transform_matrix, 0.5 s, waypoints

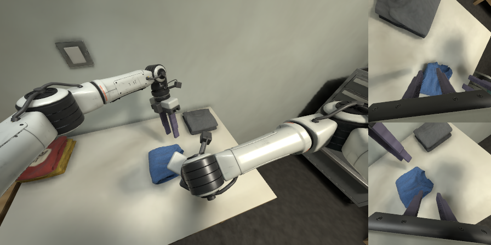R 370 6 105, 44 11 -89, -32 -91 -27, 44. L 539 77 106, -26 -20 -95, -58 -75 31, 44. Base. Head 3 46. Camera 151 4 574, 70 4 -72, 5 -100 0
right matrix: 0.837 -0.323 0.441 0.370 -0.409 -0.906 0.113 0.006 0.363 -0.275 -0.890 0.105; gripper: 0.044
left matrix: 0.773 -0.580 -0.256 0.539 -0.629 -0.752 -0.198 0.077 -0.078 0.314 -0.946 0.106; gripper: 0.044
base: 0.000 0.000 0.000
head: 0.050 0.798

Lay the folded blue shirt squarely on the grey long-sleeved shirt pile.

right matrix: 0.552 -0.635 0.540 0.367 -0.774 -0.631 0.048 0.027 0.310 -0.445 -0.840 0.101; gripper: 0.049
left matrix: 0.620 -0.720 -0.312 0.529 -0.781 -0.531 -0.327 0.093 0.070 0.446 -0.892 0.102; gripper: 0.048
